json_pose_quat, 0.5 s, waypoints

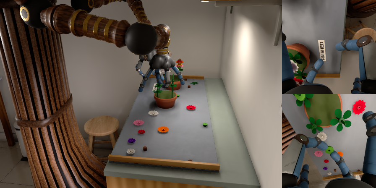R 551 39 1011, 0 -1 -100, 47 -89 1, 18, tips 0 -19 162, 121 0 174, 0 19 163, -121 0 175. L 442 357 959, 0 0 -100, -74 -67 0, 56, tips 0 38 169, 146 0 158, 0 -38 169, -146 0 157. Base. Camera 631 -1173 1511, -15 90 -41, 99 15 -3
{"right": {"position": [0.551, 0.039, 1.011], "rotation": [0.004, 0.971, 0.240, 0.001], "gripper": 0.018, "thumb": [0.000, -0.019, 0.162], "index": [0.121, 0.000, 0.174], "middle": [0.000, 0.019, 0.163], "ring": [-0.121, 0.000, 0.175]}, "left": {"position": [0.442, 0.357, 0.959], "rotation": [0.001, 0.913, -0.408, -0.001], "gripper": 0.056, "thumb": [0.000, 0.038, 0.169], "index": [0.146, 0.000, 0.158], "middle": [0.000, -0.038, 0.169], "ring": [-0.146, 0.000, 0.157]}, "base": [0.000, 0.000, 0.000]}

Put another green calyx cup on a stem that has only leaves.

{"right": {"position": [0.520, 0.105, 1.008], "rotation": [0.001, 0.969, 0.247, -0.001], "gripper": 0.004, "thumb": [0.000, -0.015, 0.161], "middle": [0.000, 0.014, 0.160]}, "left": {"position": [0.441, 0.356, 0.958], "rotation": [0.001, 0.913, -0.408, -0.002], "gripper": 0.057, "ring": [-0.146, 0.000, 0.158]}}
